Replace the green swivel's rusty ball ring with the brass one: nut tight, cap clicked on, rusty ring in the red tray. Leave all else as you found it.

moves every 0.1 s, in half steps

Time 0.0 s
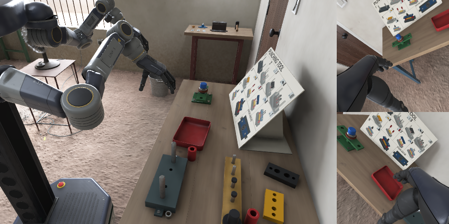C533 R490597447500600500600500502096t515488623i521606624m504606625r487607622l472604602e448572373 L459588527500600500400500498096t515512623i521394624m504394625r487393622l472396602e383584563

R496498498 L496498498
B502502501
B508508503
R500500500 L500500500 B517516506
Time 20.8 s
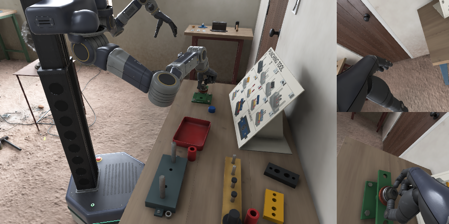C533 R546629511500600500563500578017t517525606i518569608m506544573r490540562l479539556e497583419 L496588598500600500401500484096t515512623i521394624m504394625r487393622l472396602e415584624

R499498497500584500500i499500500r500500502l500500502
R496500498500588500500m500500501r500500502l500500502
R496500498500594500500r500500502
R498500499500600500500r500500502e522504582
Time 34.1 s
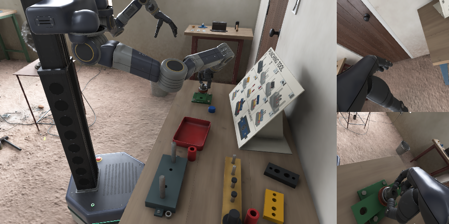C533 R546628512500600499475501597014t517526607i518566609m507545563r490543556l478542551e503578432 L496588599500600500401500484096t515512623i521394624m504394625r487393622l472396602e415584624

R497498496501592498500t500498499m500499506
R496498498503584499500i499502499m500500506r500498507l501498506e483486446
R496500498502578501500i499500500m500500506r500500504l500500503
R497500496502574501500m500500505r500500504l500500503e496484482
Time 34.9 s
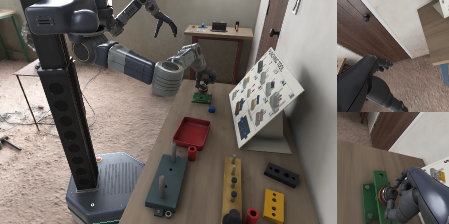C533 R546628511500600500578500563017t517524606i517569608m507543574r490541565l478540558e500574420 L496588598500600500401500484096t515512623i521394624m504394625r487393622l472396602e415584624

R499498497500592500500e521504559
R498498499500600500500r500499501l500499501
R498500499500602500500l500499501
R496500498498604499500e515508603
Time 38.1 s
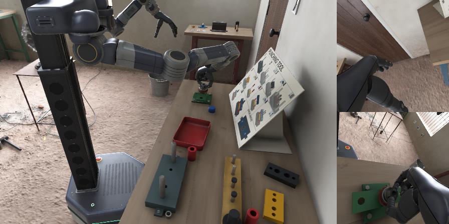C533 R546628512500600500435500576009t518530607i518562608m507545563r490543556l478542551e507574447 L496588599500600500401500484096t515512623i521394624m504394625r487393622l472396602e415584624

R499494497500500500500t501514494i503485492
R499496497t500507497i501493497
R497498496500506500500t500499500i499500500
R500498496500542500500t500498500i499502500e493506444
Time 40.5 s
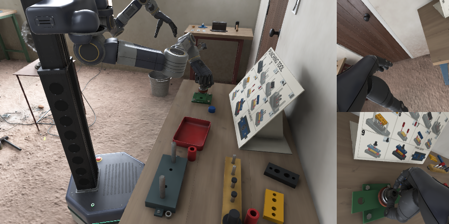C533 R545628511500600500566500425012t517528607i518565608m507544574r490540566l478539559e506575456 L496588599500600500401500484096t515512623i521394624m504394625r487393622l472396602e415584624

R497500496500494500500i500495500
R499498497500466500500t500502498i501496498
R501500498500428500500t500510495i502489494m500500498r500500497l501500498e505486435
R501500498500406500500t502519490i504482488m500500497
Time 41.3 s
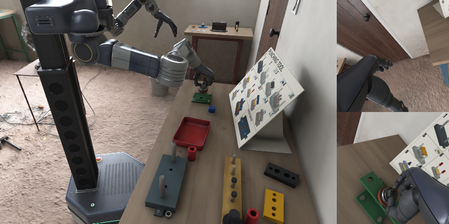C533 R546628511500600500599500511008t517530606i518563608m507544570r491540562l479540556e504571428 L496588599500600500401500484096t515512623i521394624m504394625r487393622l472396602e415584624

R499500497500412500500t503521489m500500497l500500498e483482443
R498500499500418500500t502520489i504479488m500500497r500500497l500501498
R498500499502424501500t502519489i504480488m500500497l500501498e492494477
R498500499503430499500t502518490m500500497r499501498l500501498
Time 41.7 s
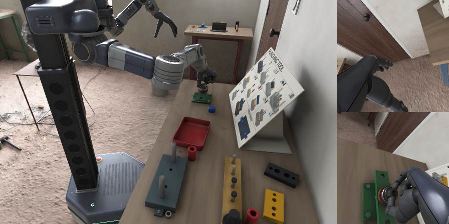C533 R546628511500600499567501574008t517530607i519563608m507544565r491540558l479540553e501568419 L496588599500600500401500484096t515512623i521394624m504394625r487393622l472396602e415584624

R498500499503430499500i503481489m500501498l500501498
R498498499500428500500t503517491r500501499
R498498499499426502500m500501499r500501499l500501499
R498498499499420502500i503482490
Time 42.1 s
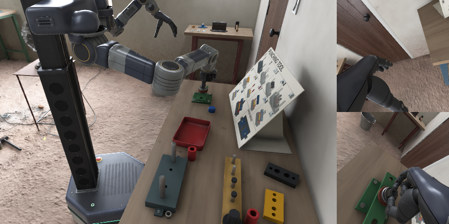C533 R546628512500600499519501598009t518530607i518563608m507545563r490541557l478542551e501574421 L496588599500600500401500484096t515512623i521394624m504394625r487393622l472396602e415584624

R498496499502410501500t502516491r500501499e521510570
R496496498502404501500i503483490r500501499
R496496498500402500500
R496494498500418500500t502515492r499501500
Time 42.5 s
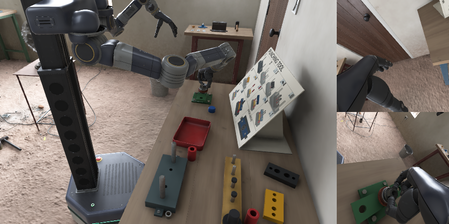C533 R546628512500600500451500587009t517530607i518563608m507545563r490542556l478542551e506575440 L496588599500600500401500484096t515512623i521394624m504394625r487393622l472396602e415584624

R496494498501456498500i503483491
hold
Ri503484491
R497494496500500500500
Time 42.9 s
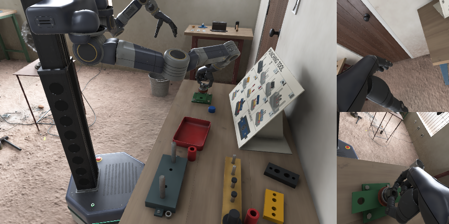C533 R546628512500600500435500576009t518530607i518563609m507545563r489543556l478542551e507573447 L496588599500600500401500484096t515512623i521394624m504394625r487393622l472396602e415584624

Rt502514492i503485491
Rt502513493
Rt501508496i502491495
R497496496t500501499i500498499
R497498496500516500500t500499500i500501500e499498481
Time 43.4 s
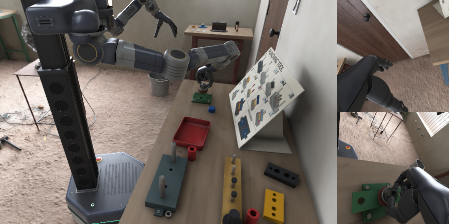C533 R546628512500600500435500576009t518530607i518563609m507545563r489543556l478542551e507573447 L496588599500600500401500484096t515512623i521394624m504394625r487393622l472396602e415584624

R499498497500554500500t500497500i500503500
R498500495500586500500t500496500i500504500
R498500495503596499500t499494500i499506500m500499502r500499501l500499501e476512396
R497498496503596499500t499497499i499504499m500499505r500500503l500500503
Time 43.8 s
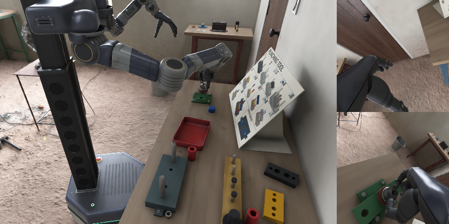C533 R546628512500600499484501599016t517525607i517568609m507545563r490543556l478542551e503575429 L496588598500600500401500484096t515512623i521394624m504394625r487393622l472396602e415584624

R496498498502586501500t500499499m500499506r500499504l500499504
R498498499502578501500i500500499m500500506r501497505l501497504e491470461
R498498499500574500500m499500506r500498506l501498505
R496500498500570500500m499499505e499472488
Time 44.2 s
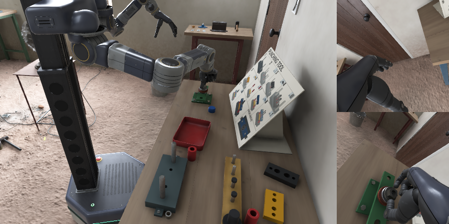C533 R546628511500600499544500590017t517524606i517569608m506544571r490540563l478539557e501569418 L496588599500600500401500484096t515512623i521394624m504394625r487393622l472396602e415584624

R496500498502570501500r500501503
R497498496502572501500r500500502l501500501
R497498496500576500500
R498498499500582500500l500500501
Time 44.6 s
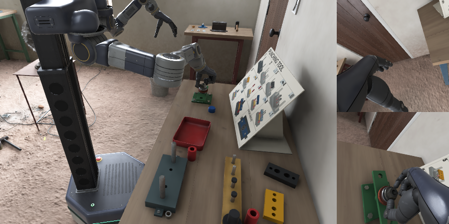C533 R546628511500600500584500554017t517524606i517569608m506543574r490540566l479539559e502566421 L496588598500600500401500484096t515512623i521394624m504394625r487393622l472396602e415584624

R498498499500590500500e523500564
R498498499500598500500
R498498499498604499500e520510594
R496500498498604499500
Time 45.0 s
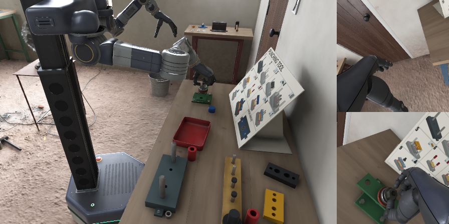C533 R546628511500600501599500485017t517524606i517569608m506543574r490540566l478539560e506568437 L496588599500600500401500484096t515512623i521394624m504394625r487393622l472396602e416584624

R496500498500604500500e506514603
R495500497499602502500t500502500i500498500
R494500499499568502500t500505500i500495500
R494504499499526502500
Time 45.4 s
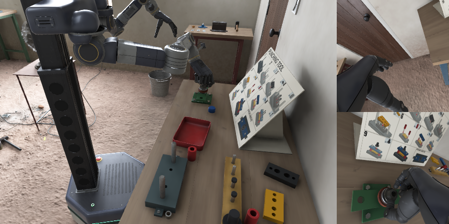C533 R545628511500600500568500427014t517526606i517567608m506543574r490540566l478539560e507571455 L496588599500600500401500484096t515512623i521394624m504394625r487393622l472396602e416584624

R497502496500502500500i500495500
R497500496500492500500t500502500i500495500
R500500496500460500500t500499499i500498499e504490463
R502500496500422500500t501508496i502491495m500501499r500500498l501500498
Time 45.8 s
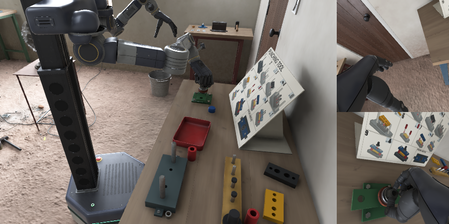C533 R545628511500600500576500435010t517528606i518564608m506543574r490540566l478539560e507571452 L496588599500600500401500484096t515512623i521394624m504394625r487393622l472396602e416584624

R500498496500402500500t501517492i503484490m501500497r500500497e500484411
R501498498500398500500t502521490i504481488r500500497l501500497
R501498498500398500500m500500497r500500497e486484407
R501498498500400500500t503522489i504479488m500500497r500500497l501500498
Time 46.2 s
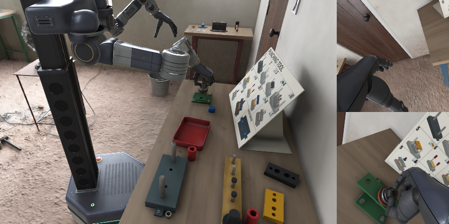C533 R546628511500600500600500505008t517530606i518563607m507543570r490540563l479539557e506567432 L496588598500600500401500484096t515512623i521394624m504394625r487393622l472396602e415584624

R501498498500408500500m500500497r500500497l501500498e479492428
R500500500502416501500m500500497r500500497l500500498e482484445
R498500499502422501500t504521488m500500497l500500498e488484467
R498500499503428499500t504520489i503481488m500500497r500501497l500500498
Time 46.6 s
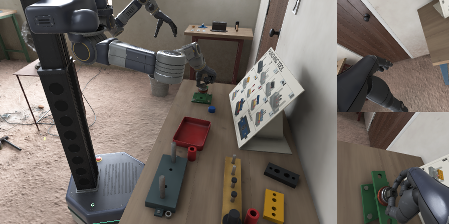C533 R546628511500600499576501565008t516530607i519563608m506543566r490540560l479539554e502564420 L496588599500600500401500484096t515512623i521394624m504394625r487393622l472396602e415584624

R498500499502432501500t504519490i503481489m500500497l500501498
R498500499502432501500t503518490i503482489m500501498
R498500499502430501500i504482490r500501499l500501499
R498498499500428500500t503517490i504483490m500501499l500501499
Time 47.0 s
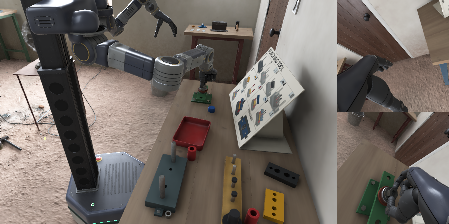C533 R546628511500600500533500594008t517530607i518563608m506544563r490541557l478540552e501570419 L496588599500600500401500484096t515512623i521394624m504394625r487393622l472396602e415584624

R498498499500422500500m500501499r500501499
R498498499500412500500t502516491r499501499l500501499
R497496501500406500500i504483491r499501499
R497496501501404498500e525484606
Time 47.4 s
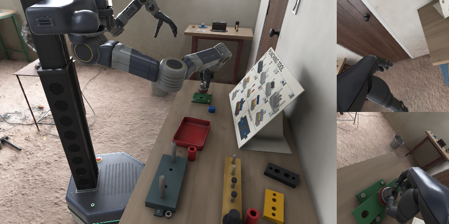C533 R546628512500600499470500595009t518530607i518563608m506545563r490542556l478542551e504575433 L496588599500600500401500484096t515512623i521394624m504394625r487393622l472396602e415584624

R496496498501414498500i504484491r500501499
R496496498500450500500
Rt502515492r500501500
Rt505514493
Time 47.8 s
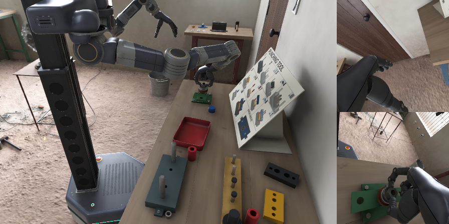C533 R546627512500600500434500576006t514531606i530560608m506545563r490543556l478542551e507572447 L496588599500600500401500484096t515512623i521394624m504394625r487393622l472396602e415584624

hold
Rt505509496i492491494
Rt501502498i495497498
R497500496501514498500t500498500i502500500
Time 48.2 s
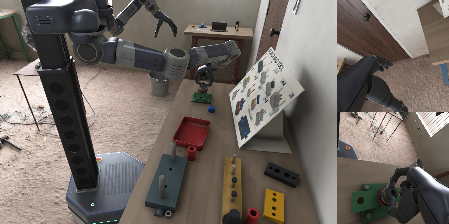C533 R546627512500600500434500576007t514531607i525562609m506545563r490543556l478542551e507572447 L496588599500600500401500484096t515512623i521394624m504394625r487393622l472396602e415584624

R499502497500550500500t499497500i505501499
R498502495498582499500t499496500i504502500e483516400
R499500493501598498500t500495499i502505500m500500501r500499501l500500501
R498498495503600499500t502496499i495507500m500499505r500498503l501498504e475498407
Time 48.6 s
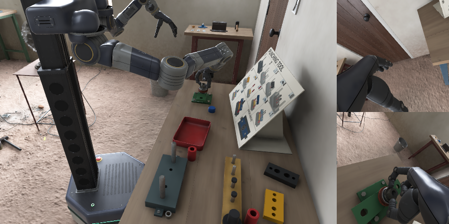C533 R546628512500600499481501598013t513527607i531564608m506545563r490543556l478542551e504575430 L496588598500600500401500484096t515512623i521394624m504394625r487393622l472396602e415584624

R497496496503590499500t503498500i492506500m500499506r500497504l500499503
R497498496501580498500i490503500m500500506r500499506l501498505
R498498499500576500500t502500500m500500506l500500503
R496498498502572501500i496500500m500500505r500499503l500500503e498484487
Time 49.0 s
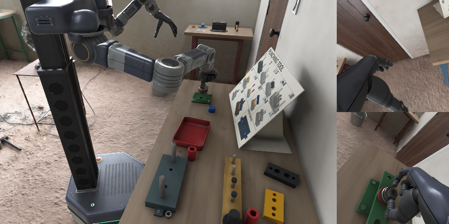C533 R546628511500600499543501590017t516525607i520570608m506544570r490540562l478540556e501569419 L496588599500600500401500484096t515512623i521394624m504394625r487393622l472396602e415584624

R496500498502572501500i498500500r500500502l500500502e496526500
R497500496500576500500i498500500m500500502r500500502e500536516
R497498496500582500500r500500502l501500501
R497498496500586500500l501500501
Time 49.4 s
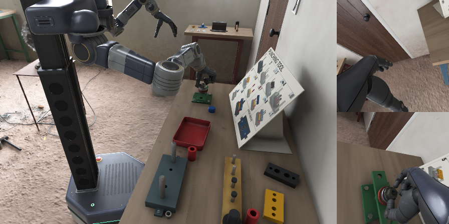C533 R546628511500600500585500552017t517525606i518570608m506544574r490540565l478540558e501574421 L496588598500600500401500484096t515512623i521394624m504394625r487393622l472396602e415584624

R498498499500594500500r500500501
R498500499500600500500l500499501e523508585
R496500498498602499500
R496498498498590499500t500505500i500494500
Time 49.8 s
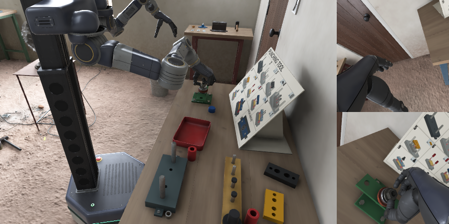C533 R546627511500600501598500482017t517525606i517570608m506544574r490540566l478539560e505576437 L496588599500600500401500484096t515512623i521394624m504394625r487393622l472396602e416584624

R495502497497550501500e505504555
Rt501504500i501494499
R497500496500498500500t500499500i500498499
R499500497500482500500t501508496i502490495m500500498r500500498l501500498
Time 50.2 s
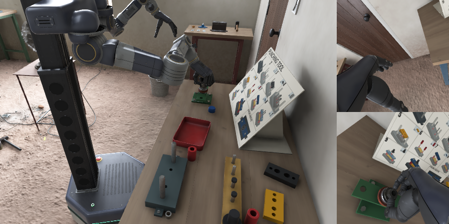C533 R545628511501600500592500462012t517528607i518565608m506544574r490540566l478539560e506577443 L496588599500600500401500484096t515512623i521394624m504394625r487393622l472396602e415584624

R501502498500446500500t501516492i503483490m500500497r500500497e496492448
R501500498500414500500t502521490i504480488m500500497r500500497l501501497
R499498497500402500500m500500497r500500497e482492411
R500498500502402501500t500522489i504479487m500500497r500500497l501500498
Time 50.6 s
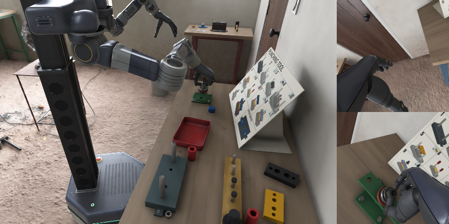C533 R546628511500600500600500507009t520530606i518563607m507544571r490540563l479539557e503575429 L496588598500600500401500484096t515512623i521394624m504394625r487393622l472396602e416584624

R499498502502408501500i504478487m500500497r500500497l500500498e481486438
R499500502500414500500m500500497r500500497l500500498e489476458
R496500503501418498500m500500497r500501497l500500498
R496500503501422498500
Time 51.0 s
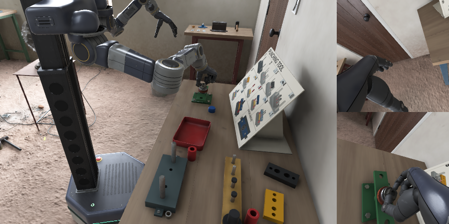C533 R546628511500600500569500573007t525531607i517564609m507544567r490540559l479540554e500572419 L496588599500600500401500484096t515512623i521394624m504394625r487393622l472396602e415584624

R498500499500424500500t493518489i505479487m500500497r500501498l500501498
R503500495500424500500t493516490i504481488
R506498492500422500500t493513492i503484490m500501498r500501498
R506496492500418500500t493510494i503487492m500501498l500501499e515514549
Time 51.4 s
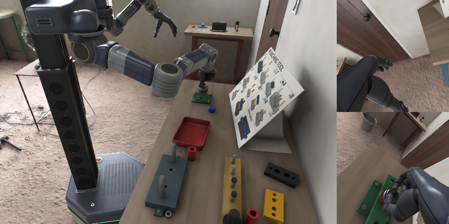C533 R545628513500600500517500599003t524534606i518560608m507544564r490541557l478541552e500577422 L496588599500600500401500484096t515512623i521394624m504394625r487393622l472396602e415584624

R509496491500408500500t495508495i502489493r499501499e521500570
R515494492501402498500t495503498i499495497r499502499l500501499e528486596
R516494495500402500500t494499499i499498498e527472619
R515492497500424500500t493496500i500499499
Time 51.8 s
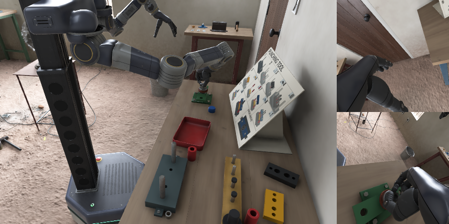C533 R544627512500600500448500585000t526539603i518559607m507545562r490543556l478542551e506575440 L496588598500600500401500484096t515512623i521394624m504394625r487393622l472396602e416584624

R513496498500464500500t492494502i500499499
R511496497500490500500t491492503i500500499m500500501r500500501l501500501
Rt491497502i501495499m500500502l501499501
R510498498t491500501i501492498
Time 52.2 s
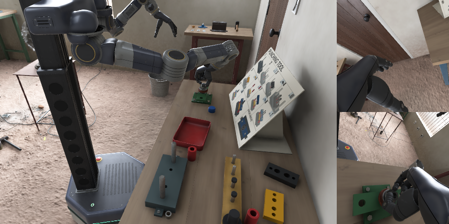C533 R545627512501600501435500576004t525534605i518562608m507545563r490543556l478542552e507573446 L496588598500600500401500484096t515512623i521394624m504394625r487393622l472396602e416584624

Rt494503499i501492497m500499502r500499501l500500501
Rt496497500i500499498m500499505r500498503l501498502
Rt495492501i499506499m500500506r500498507l501498505
Rt492491501i499508499m500500506r500499505l500499503
